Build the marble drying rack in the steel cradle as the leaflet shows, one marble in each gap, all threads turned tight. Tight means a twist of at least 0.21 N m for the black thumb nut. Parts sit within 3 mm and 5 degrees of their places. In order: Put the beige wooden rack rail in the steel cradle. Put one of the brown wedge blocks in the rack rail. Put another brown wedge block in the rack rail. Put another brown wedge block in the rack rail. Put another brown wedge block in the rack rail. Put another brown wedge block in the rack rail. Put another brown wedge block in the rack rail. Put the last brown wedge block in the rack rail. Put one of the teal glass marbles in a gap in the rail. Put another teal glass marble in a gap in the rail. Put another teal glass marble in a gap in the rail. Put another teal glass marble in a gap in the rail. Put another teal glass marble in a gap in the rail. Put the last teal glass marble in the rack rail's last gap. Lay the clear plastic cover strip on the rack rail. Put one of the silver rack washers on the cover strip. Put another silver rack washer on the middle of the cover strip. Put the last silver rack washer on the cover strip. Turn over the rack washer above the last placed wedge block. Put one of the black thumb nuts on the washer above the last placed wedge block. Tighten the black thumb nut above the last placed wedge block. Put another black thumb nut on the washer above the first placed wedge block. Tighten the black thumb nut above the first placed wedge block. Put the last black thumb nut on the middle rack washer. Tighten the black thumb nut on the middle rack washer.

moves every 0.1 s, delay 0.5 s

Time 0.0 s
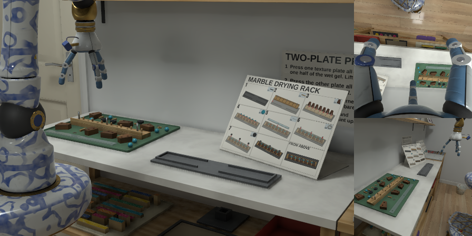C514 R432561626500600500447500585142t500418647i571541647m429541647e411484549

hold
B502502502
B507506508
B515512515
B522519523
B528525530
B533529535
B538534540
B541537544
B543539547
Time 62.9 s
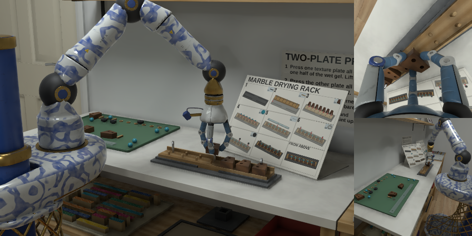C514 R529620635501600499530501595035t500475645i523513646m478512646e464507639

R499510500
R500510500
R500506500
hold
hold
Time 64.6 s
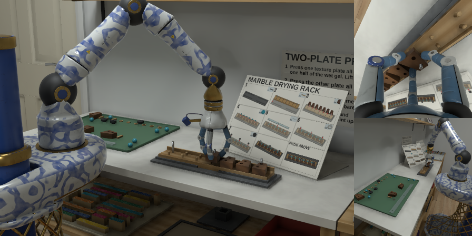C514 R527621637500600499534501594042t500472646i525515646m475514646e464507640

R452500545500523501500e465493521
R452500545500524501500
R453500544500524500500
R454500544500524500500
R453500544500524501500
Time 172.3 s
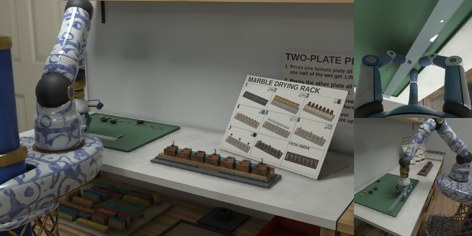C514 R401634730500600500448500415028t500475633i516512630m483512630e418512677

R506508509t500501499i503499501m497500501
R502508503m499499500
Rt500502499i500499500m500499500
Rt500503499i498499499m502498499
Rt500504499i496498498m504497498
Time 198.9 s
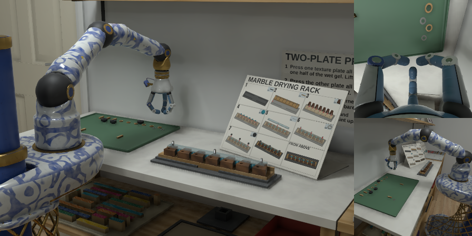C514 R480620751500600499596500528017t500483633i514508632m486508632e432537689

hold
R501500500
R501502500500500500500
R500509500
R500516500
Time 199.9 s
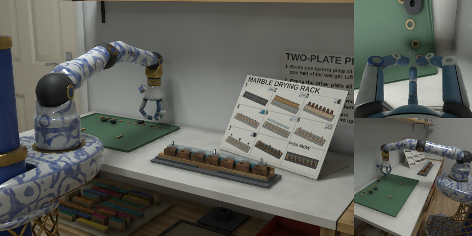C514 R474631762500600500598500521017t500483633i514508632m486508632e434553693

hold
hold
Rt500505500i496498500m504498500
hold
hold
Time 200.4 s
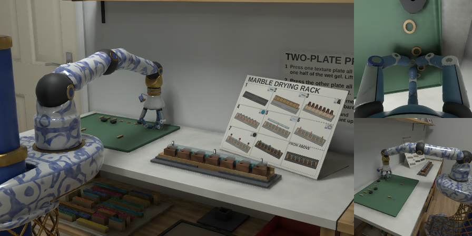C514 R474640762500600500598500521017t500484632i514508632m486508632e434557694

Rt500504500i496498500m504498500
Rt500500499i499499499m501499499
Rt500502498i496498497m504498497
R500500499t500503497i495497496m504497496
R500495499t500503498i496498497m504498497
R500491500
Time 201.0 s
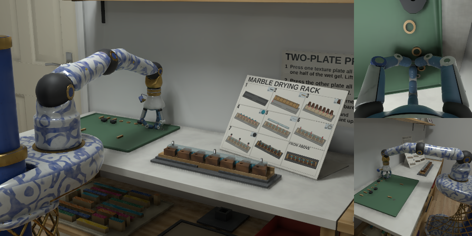C514 R474640762500600500598500521010t500488633i512507632m488507632e434557694

R500490500
R500489500
R500488500
R500490500
R500495500
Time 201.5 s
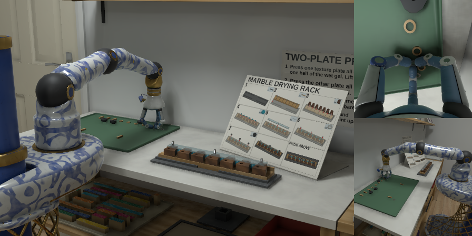C514 R474638762500600500598500521010t500487632i511506632m488507632e434556694

hold
hold
R503498487
R506495474
R508492460500501500500
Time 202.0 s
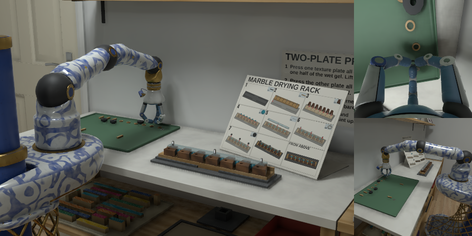C514 R474633762500600500598500521010t500487632i511506632m488507632e434553693

R510491449499502500500
R511490443e490456483
R511489442499501500500
R512489442499502500500
R513489441
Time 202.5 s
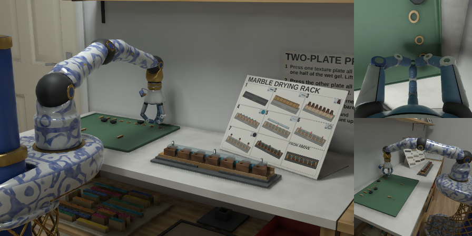C514 R476632755500600500598500521010t500487632i511506632m488507632e430540691

R513490442498501499500
R513490442498502499500
R513490442499502500500
R514489441
R514489442499501500500
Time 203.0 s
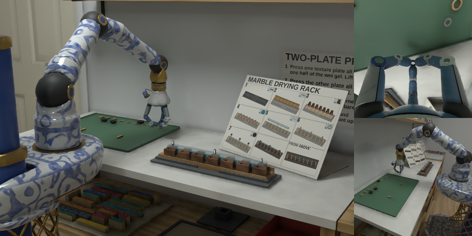C514 R482627724500600501599500517010t500487632i511506632m488507632e428519680

R513490442499502500500
R513491443499502500500e507487479
R513493447499502500500
R510499459
R507505472
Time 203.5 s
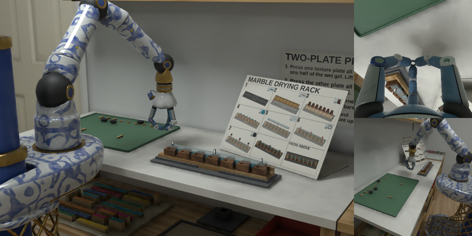C514 R490621689501600500599499514010t500487632i511506632m488507632e432505666

R504505486
hold
hold
R500500500499500500500
R500500500
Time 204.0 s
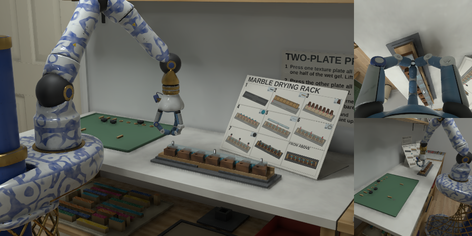C514 R496619665501600500599499512010t500487632i511506632m488507632e437500656

hold
R500500500
R501506500
R501511500
R501510500
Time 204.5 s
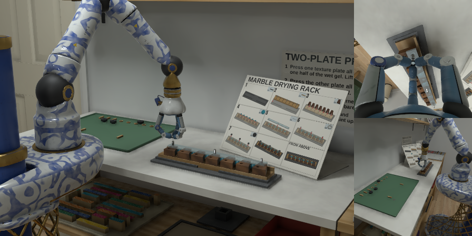C514 R496620663501600499599499512010t500487632i511506632m488507632e437501656

R500506500
R500504500
R500505500
hold
hold
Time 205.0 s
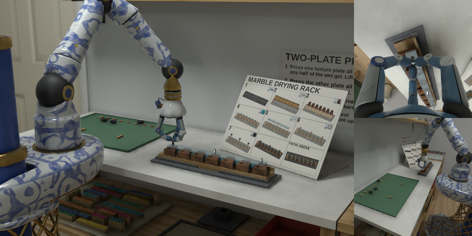C514 R496623663501600499599499512010t500488632i511507632m488507632e439502658

Rt500501501m505497497
hold
hold
hold
R500498500
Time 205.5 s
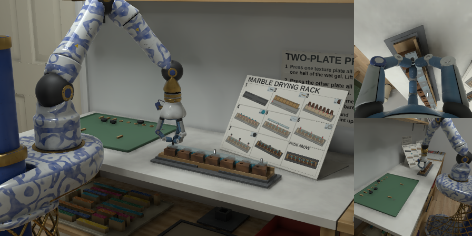C514 R496624663501600499599499512010t500488630i511507631m488507632e440503658

R500492500
R500489500
R500489500
hold
R500498500m506498496
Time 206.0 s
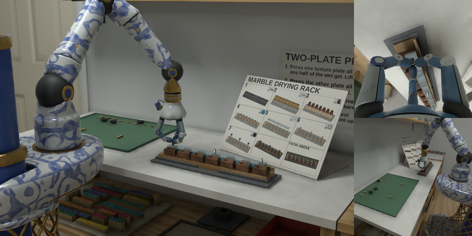C514 R496624663501600499599499512009t500488631i511507631m488506632e439503658

hold
hold
R500505499
R501511498
R501510499
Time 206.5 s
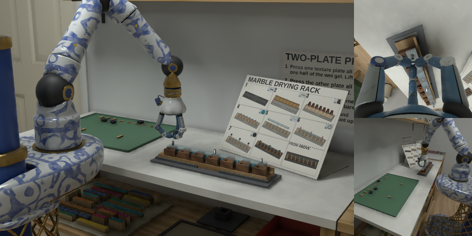C514 R496620664501600499599499512010t500488632i511507632m489506632e438501656

R500506500
R499503500
R500503499
hold
Ri497497499m506498495
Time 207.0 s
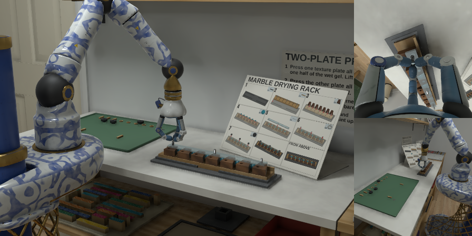C514 R497623663501600499599499512010t500488632i511507632m489506632e439502657

hold
hold
R500497500
R499492500
R500489500
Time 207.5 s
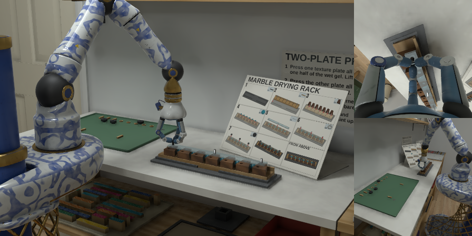C514 R497624663501600499599499512009t500488632i511507631m489506632e440503658

R500489500
R500493500
Rt500501500i495498497m504496496
hold
hold
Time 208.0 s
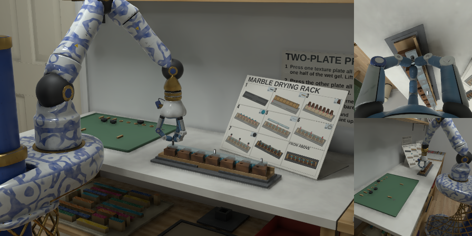C514 R497621663501600499599499512010t500488632i512506633m490507632e438501657

R500507500
R500513500
R500511500
R500506500
R500503500
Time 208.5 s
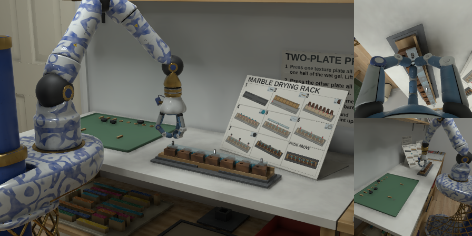C514 R497620663501600499599499512010t500487632i511506633m489506632e438500656

R500504500
hold
Rm503498498
hold
hold
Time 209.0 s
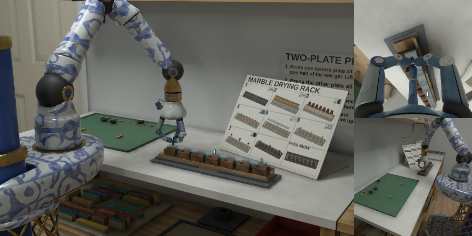C514 R497624663501600499599499512010t500487632i511506632m489506632e440502657

R499505500m502499499
R499509500
R499508500
Rt500503499i499496499m500498501
hold
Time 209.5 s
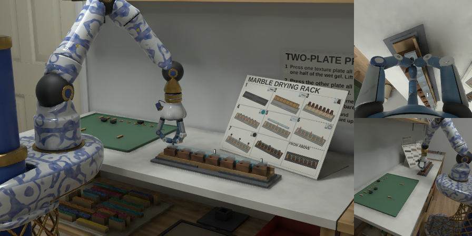C514 R497624663501600499599499512008t500488632i510506632m490505630e440503658

hold
Rt500503498
Rm502498499
Rt500501499i499498499m501500499
Rt500499500i499501499m499501500
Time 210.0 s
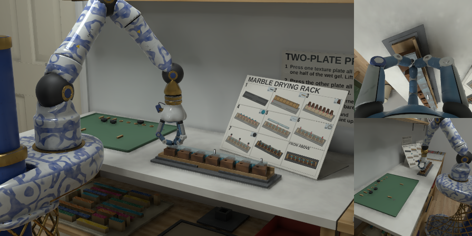C514 R497626663501600499599499512007t500487632i509506631m491506630e441504658

Rt500498501i500501500m498502501
Rt500498501i501501500m497502501
Rt500497501i502501500m497502501
hold
Rt500497501
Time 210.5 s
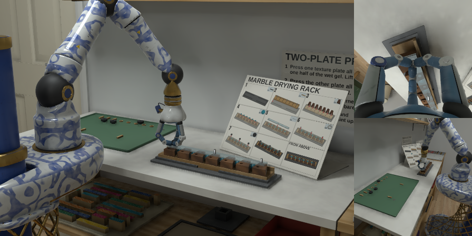C514 R496627663501600499599499512007t500488632i510506631m491504630e441504658

hold
hold
Rt500498501
R500496500
R500489500
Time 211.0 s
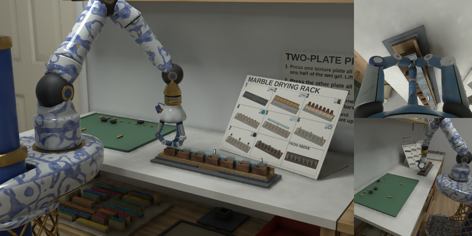C514 R496627663501600499599499512012t500485632i512507631m488506631e441504658

R500484500i501500500m499501500
R500483500i502501501
R500487500m499501501
R500494500m499501501
hold
Ri501500501
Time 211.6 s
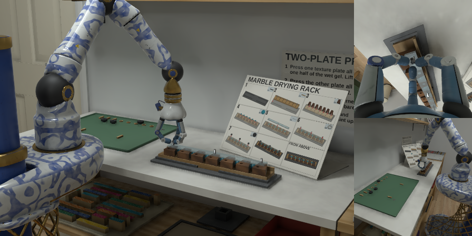C514 R496622663501600499599499512014t500483633i512507631m487507632e439502657

hold
R499500507
R497499521
R495499537
R493498551
R492498560e488514526
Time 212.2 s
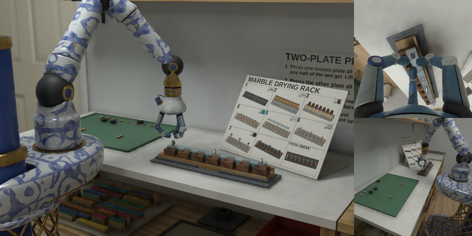C514 R496619663501600499599499512017t500483633i514508632m486508632e438500656

R491498563e488517527
R491498564501500500500e491519525
R492498563e493521523
R492498563e496523523
R492498564501500501500e498526523
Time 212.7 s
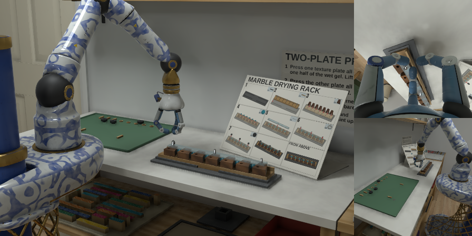C514 R494618681501600498599499512017t500483633i514508633m486508632e433505665

R492500564e501530523
R492504563e504536523
R493511561502500500500
R494519557
R496522548
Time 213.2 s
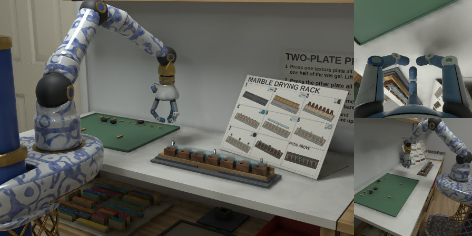C514 R489617716501600498599499512017t500483633i514508633m486508632e430517678

R497520535
R499513521
hold
R502501501
R501500500
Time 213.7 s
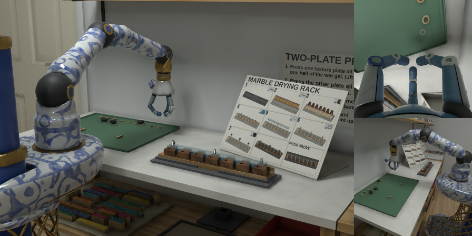C514 R484623749500600498599500512017t500483633i514508633m486508632e435542690

hold
hold
R500508499
R499518499
R499522500
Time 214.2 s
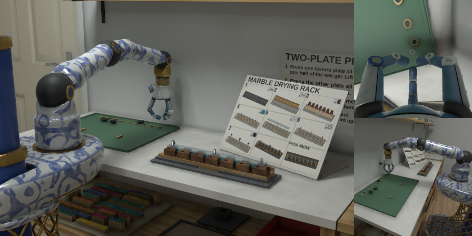C514 R483628756500600500599500512017t500483633i514508633m486508632e437549691

R499521500
R500517500
R500514500
R500508500
hold
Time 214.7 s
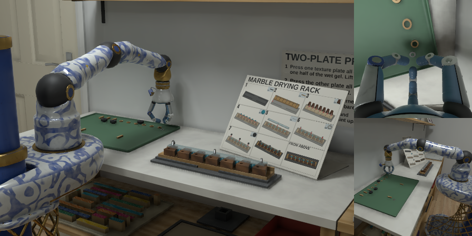C514 R483634756500600500599500512017t500483633i514508633m486508632e438552692

hold
Rt500505500i496498500m504498500
hold
Rt500505500
Rt500505500i496498500m504498500
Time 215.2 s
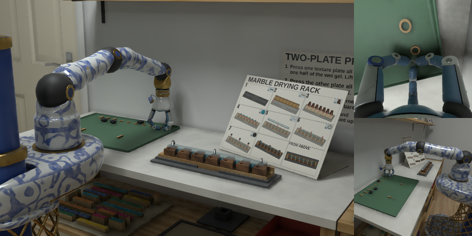C514 R483640756500600500599500512017t500483633i514508632m486508632e438555692

Rt500501499i499499499m501499499
Rt500502498i496497497m504497497
R500500500t500503497i495497496m505497496
R500496500
R500492500
R500489500
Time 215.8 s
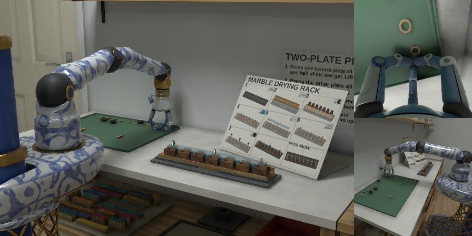C514 R483639756500600500599500512010t500488633i511507633m489507633e438555692

R500488500
R500487500
R500490499
hold
R500499500
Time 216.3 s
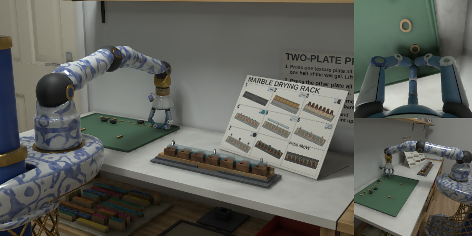C514 R483637756500600500599500512010t500487633i511507633m489506633e438554692

hold
hold
R505498487
R511496472
R517493456500501500500
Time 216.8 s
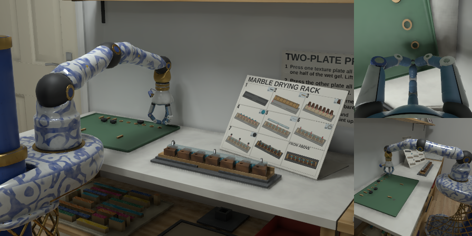C514 R483633756500600500599500512010t500487633i511507633m489506633e437551692

R521492447e497462487
R523491441499501500500
R524490440499502500500
R525490440
R525491439499501500500
